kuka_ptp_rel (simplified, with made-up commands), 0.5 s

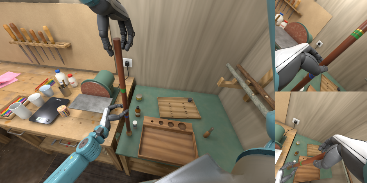R joints 146 8 -118 88 114 -101 122, 427 -100 621, 0 1 -100, 49 -87 -1, 40, tips 15 19 124, 21 74 126, 4 74 125. L joints 20 18 -57 98 -33 -14 145, 434 -97 316, 14 -99 -9, -99 -14 -1, 18, tips 15 -29 124, 16 -61 125, 5 -62 125. Torso joints 498. Base. Head -22 44. Camera 97 -31 759, 67 -27 -69, -38 -93 0

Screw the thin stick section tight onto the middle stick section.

R: PTP_REL {A1 1.01, A2 -0.22, A3 0.08, A4 2.14, A5 -0.65, A6 0.33, A7 2.10}
R: GRIP(30.0)
R: SET_thumb({thumb_x -0.2, thumb_y 5.2, thumb_z 0.0})
R: SET_index({index_x 0.0, index_y -6.1, index_z -1.0})
R: SET_middle({middle_x 0.0, middle_y -5.1, middle_z 0.0})
L: PTP_REL {A1 -0.07, A2 0.03, A3 0.02, A4 0.09, A5 -0.04, A6 -0.01, A7 -0.01}
L: GRIP(3.0)
